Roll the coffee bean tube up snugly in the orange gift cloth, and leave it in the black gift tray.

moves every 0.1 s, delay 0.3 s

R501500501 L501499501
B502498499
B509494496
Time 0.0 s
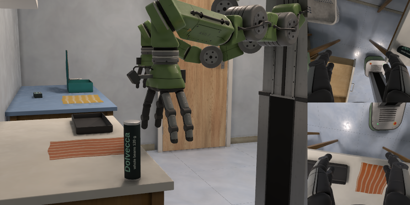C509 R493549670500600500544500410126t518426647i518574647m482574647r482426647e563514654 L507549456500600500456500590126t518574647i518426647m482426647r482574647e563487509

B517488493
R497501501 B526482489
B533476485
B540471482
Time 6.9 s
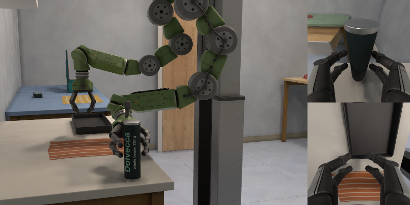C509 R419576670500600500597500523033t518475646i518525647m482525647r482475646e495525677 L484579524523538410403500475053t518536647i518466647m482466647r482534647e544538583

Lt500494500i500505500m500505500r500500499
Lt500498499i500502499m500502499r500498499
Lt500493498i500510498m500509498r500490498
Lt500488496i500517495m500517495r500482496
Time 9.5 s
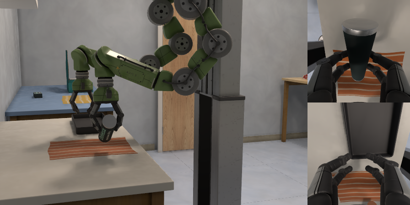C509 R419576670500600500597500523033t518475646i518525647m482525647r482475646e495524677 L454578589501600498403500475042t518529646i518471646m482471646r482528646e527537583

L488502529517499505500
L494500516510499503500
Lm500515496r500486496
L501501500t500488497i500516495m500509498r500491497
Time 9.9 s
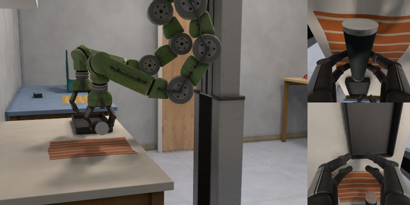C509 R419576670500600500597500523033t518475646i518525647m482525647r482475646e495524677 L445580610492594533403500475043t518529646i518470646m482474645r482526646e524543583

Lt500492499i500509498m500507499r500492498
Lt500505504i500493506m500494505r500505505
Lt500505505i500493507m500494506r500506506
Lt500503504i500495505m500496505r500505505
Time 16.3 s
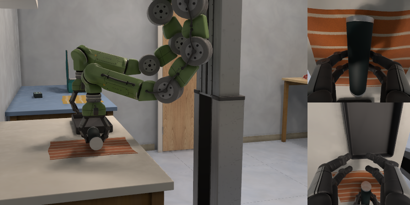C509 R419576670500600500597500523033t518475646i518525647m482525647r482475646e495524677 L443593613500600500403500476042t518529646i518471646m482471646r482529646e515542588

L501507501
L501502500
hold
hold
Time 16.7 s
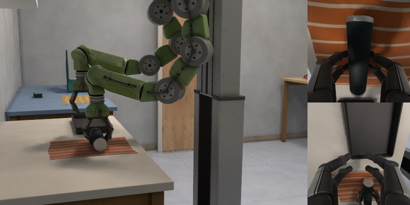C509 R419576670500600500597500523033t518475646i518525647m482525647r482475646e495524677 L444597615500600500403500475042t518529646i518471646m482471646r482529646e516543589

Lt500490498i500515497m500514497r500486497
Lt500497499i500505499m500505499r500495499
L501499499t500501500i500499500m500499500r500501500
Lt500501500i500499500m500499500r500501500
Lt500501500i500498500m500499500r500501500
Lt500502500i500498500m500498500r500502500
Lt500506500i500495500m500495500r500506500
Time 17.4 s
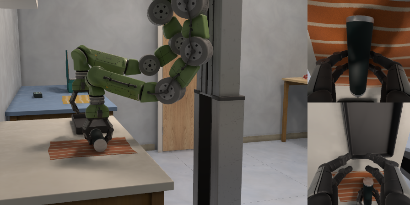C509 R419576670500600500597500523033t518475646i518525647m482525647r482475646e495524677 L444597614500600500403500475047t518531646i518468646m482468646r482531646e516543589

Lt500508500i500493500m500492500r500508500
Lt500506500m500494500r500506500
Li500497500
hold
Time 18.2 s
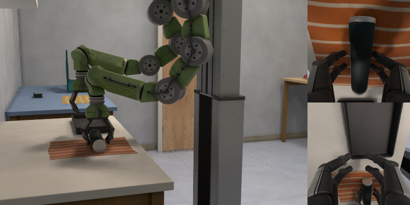C509 R419576670500600500597500523033t518475646i518525647m482525647r482475646e495524677 L444596614500600500403500475062t518539646i518461646m482461646r482539646e516543589

hold
R508500498e505508500 L501494499
R525503493e521509501 L502481497
R540505488 L506471494
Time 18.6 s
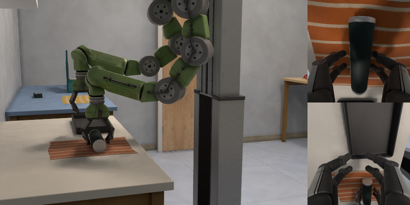C509 R419576670500600500597500523033t518475646i518525647m482525647r482475646e495526677 L444596614500600500403500475062t518539646i518461646m482461646r482539646e516542589

R550505485 L514469491
R555507484 L524476487
R555507483500499499500 L534487484
R553509480500499499500 L541497483
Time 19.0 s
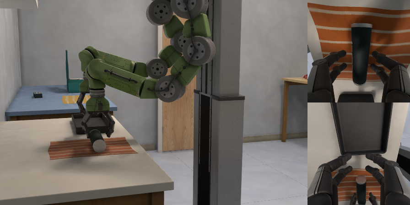C509 R436578665499600500597501523033t518475646i518525647m482525647r482475646e509529678 L447585612500600501403500475062t518539646i518461646m482461646r482539646e518540588

R549512477 L542502483
R541516470 L538507485
R528521462 L532515488
R517524460 L525520491
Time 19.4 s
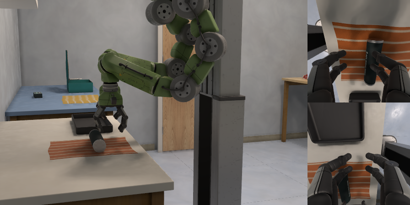C509 R456582658499600501597501524033t518475646i518525647m482525647r482475646e527529686 L462583605499600501403500475062t518539646i518461646m482461646r482539646e533540582

R509520466 L518520493
R505513476e487516499 L512516496e510500497
R502506488 L506508498
hold
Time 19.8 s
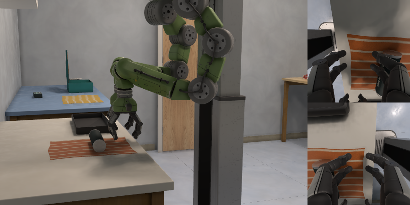C509 R465591643500600501597500524033t518475646i518525647m482525647r482475646e524533692 L474590601500600500403500475062t518539646i518461646m482461646r482539646e546541578

hold
hold
hold
hold
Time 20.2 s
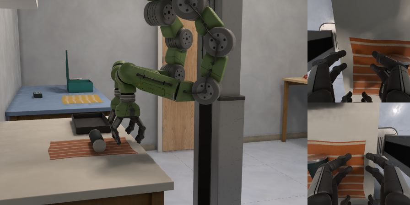C509 R466592640500600500597500524033t518475646i518525647m482525647r482475646e522536691 L475592601500600500403500475062t518539646i518461646m482461646r482539646e548541578

R499501500 L500501500
hold
R500500500 L500500500
hold
hold
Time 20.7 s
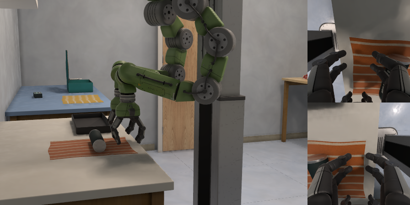C509 R465593640500600500597500524033t518475646i518525647m482525647r482475646e522537691 L475593601500600500403500475062t518539646i518461646m482461646r482539646e548541578

R500504500 L500504501t500498500i500502500m500502500r500498500
R500508500 L500508501500501500500t500492500i500508500m500508500r500492500
R500509501 L500510501t500488500i500512500m500512500r500488500
R500509501 L500509500t500488500i500512500m500512500r500488500
R500509500 L500508500t500498500i500504500m500504500r500496500
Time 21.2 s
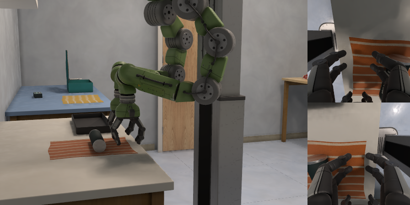C509 R465595640500600500597500524033t518475646i518525647m482525647r482475646e522537691 L475595601500600500403500476053t518535646i518465646m482465646r482535646e547542578

R500508500 L501508501t500493499i500511498m500511498r500489498
R500507500 L500508500t500500501i500501500m500500501r500500501
R501507501 L501507500t500494499i500507499m500507499r500493499
R501504500 L501504500t500500501i500498501m500498501r500502501
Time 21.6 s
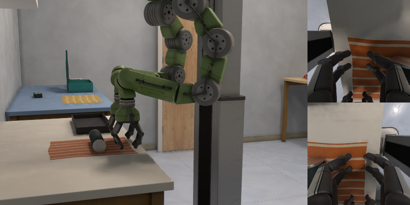C509 R465598640500600500597500524033t518475646i518525647m482525647r482475646e522538691 L475598601500600500403500476037t518527646i518474646m482474646r482526646e548542578

Li500498501
Rt500499500 Lt500502501i500496502r500503501
Lr500503501
R500503500t500502500i500498500m500498500r500502500 Lt500498500i500500501m500502500r500499500
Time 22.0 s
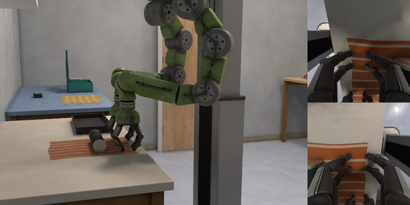C509 R465599640500600500597500524033t518475646i518525646m482525646r482475646e522538691 L475600601500600500403500476030t518524647i518478646m482476646r482524646e548543578

R499503500t500504500i500496500m500496500r500504500 L499503499t500495500i500503501m500504500r500496500
R498503500t500504500 L498503499500500500500i500504500
R497503500t500504500i500496500m500496500r500504500 L497503499t500495500m500504500r500496500
R497503499t500504500i500496500m500496500r500504500 L497503499t500495500i500504500m500504500r500496500
R497503499t500504500i500496500m500496500 L497503499t500495500m500504500r500496500
R496502500t500504501i500496501r500503501 L497503499t500495500i500503500m500504500r500496500
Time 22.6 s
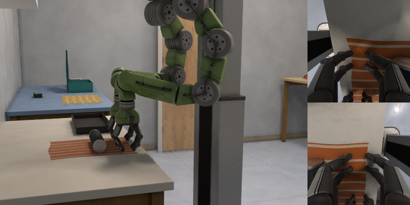C509 R464600640500600500597500524027t518479646i518522646m482522646r482479646e522538691 L474600601500600500403500476023t518519646i518480646m482479646r482520646e547543578

R496502500t500504501i500496501m500496501r500503501 L497503499t500496500i500503500m500504500r500496500
R497503499t500504500i500496500m500496500r500503500 L497503499t500496501i500503501m500504501r500496501
R497503499t500505500i500495500m500496500r500504500 L498503499t500496501i500503501m500504501r500496501
R497503500t500505500i500494500m500495500r500504500 L498503499t500496500i500503500m500504500r500496500
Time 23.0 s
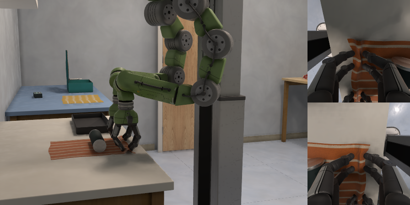C509 R463599639500600500597500524018t518485647i518519647m482518646r482483646e521539690 L472600601499600500403499476013t518513646i518484646m482483646r482515646e546543578

R497503500m500495500r500504500 Lt500495500i500504500m500506500r500495500
Rt500505500i500495500m500495500r500504500 Lt500495500i500504500m500506500r500495500
Rt500505500i500495500m500495500r500504500 L500503499t500495500i500504501m500505500r500495500
Ri500495500m500495500r500504500 Lt500495500i500504501m500505500r500495500
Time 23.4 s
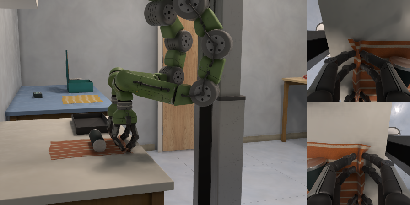C509 R462599639500600500597500524008t518490646i518514647m482513647r482488646e520539689 L471600601499600500403499476005t518508646i518488646m482487647r482510646e545543579

Rt500504500i500495500m500495500r500504500 Lt500495500i500505500m500506500r500495500
R500502501t500504500i500495500m500495500r500504500 L501503499t500499500i500501500r500494500
R497493500t500505500i500494500m500495500r500504500 L498494498i500500499m500507499r500493499
R492482499t500500499m500494500r500505500 L493483497t500493497i500508497m500509496r500492496
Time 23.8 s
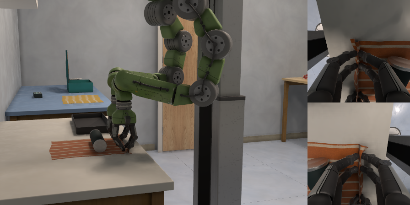C509 R462599639500600500597500524001t518494647i518511647m482509647r482491646e520539689 L471599600499600500403499476000t518505647i518490647m482491647r482507647e545543579

R486476497t500500499i500497499m500493499r500506500 L486476497t500480489i500527486m500528484r500474484
R482477496r500508499 L482477496t500470480i500541472m500542468r500459468
R479480495t500507497i500491496m500490495r500509495 L479480495t500466475i500546464m500547461r500453461
R477483494t500520490i500473485m500471483r500527484 L476483494
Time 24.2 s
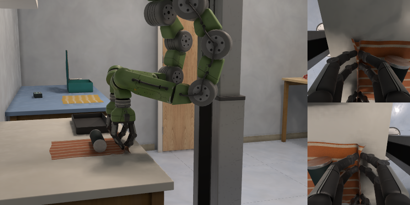C509 R458593638500600500597500524000t518493648i518509648m482507649r482491648e518538687 L468593600500600500403500476000t518504647i518489647m482492648r482507648e542542580

R476487494t500530480i500459470m500457467r500541468 L475487494r500454461
R476490494t500535475i500453462m500452459r500547461 L475490494
R476493494 L476493494
R476496495t500534476m500453460 L477496494
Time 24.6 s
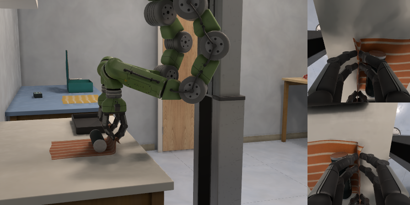C509 R449586636500600500597500524000t518494647i518509647m482507648r482492648e510536680 L458586597500600500403500476000t519503647i518490647m482492648r482507648e532540583

R478500495 L479501495
R481504495 L480504495
R483507496 L482506496
R484508496 L484507496
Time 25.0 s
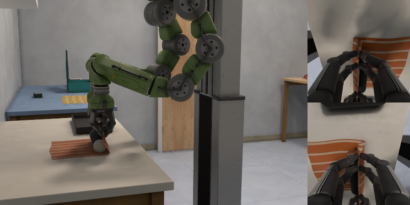C509 R439584634500600500597500524000t518494647i518509647m482507648r482492648e501536674 L449584595500600500403500476000t517504647i518490646m482492648r482507648e522539584

R490505498 L490505498
L497502499
R501500500
hold
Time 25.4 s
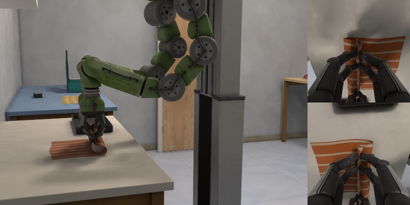C509 R431587632500600500597500524000t518494647i518509647m482507648r482492648e496536671 L441587593500600500403500476000t517504647i518490646m482492648r482507648e516540584

hold
hold
hold
R499499500t500531478i500456466m500456464r500544465 L499500500t501469478i500542469m500543466r500457465
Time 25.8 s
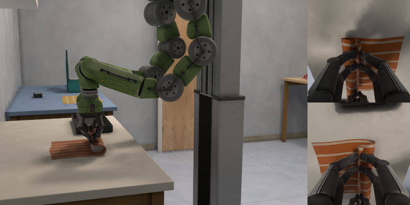C509 R431587632500600500597500524000t518494647i518509647m482507648r482492648e496536671 L441587593500600500403500476000t517504647i518490646m482492648r482507647e516540584

R498499500t500515489i500473483m500474482r500526482 L497500499t501486489i500525485m500526483r500475483
R494500499t500494498i500500497m500502496r500499496 L494500498t501508498i500500498m500499496r500502496
R491502498t500485500i500513500m500515499r500486499 L491501498t501518499i500488500m500486499r500515499
R488502497t500484501i500516500m500517500r500484500 L488502497t501518500i500484501m500484500r500517500
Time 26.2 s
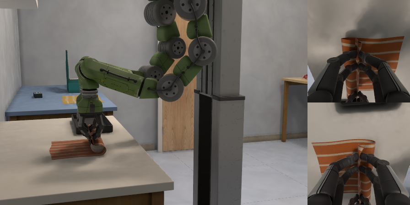C509 R431587631500600500597500524000t518494647i518509647m482507648r482492648e496536671 L440588593500600500403500476000t517504647i518490646m482492648r482507647e515540584

R486501496i500515502m500516502r500485502 L486501496t501513501i500485502m500485502r500516502
R487498496t500496501i500506501m500509501r500494501 L487498497t500504501i500494501m500494501r500506501
R491493497m500505500r500499500 L491493498t500499501m500499501
R506484500t500501500i500499500m500501500r500501500 L505484503m500501500r500499500
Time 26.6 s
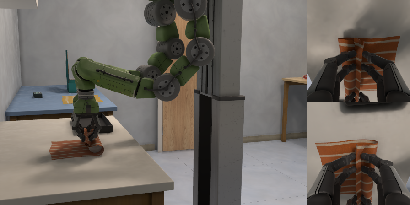C509 R425588630500600500597500524027t518478647i518521646m482521646r482478646e491536668 L434588591500600500403500476028t518523646i518479646m482478646r482521646e510539585

R523478501m500498500 L521478510i500501500
R542486501r500501500 L539486518
R553497501 L548497522
R549503501 L545503521
